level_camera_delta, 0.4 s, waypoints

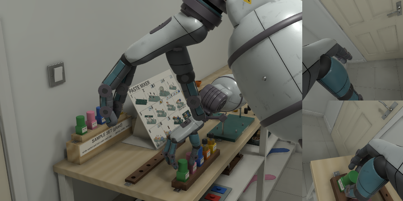R 97 637 1220, -1 100 -2, -97 -1 -24, 43, tips 21 26 153, 34 89 154, 9 90 154. L 1 215 593, 0 100 0, 100 0 -3, 119, tips 21 14 152, 30 -130 154, 6 -130 154. Base. Camera 733, -1 31 95, 100 3 0

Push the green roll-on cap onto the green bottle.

R510435494500500500499t500501501i500501500m500500500 L500500500500500500500 B499500500
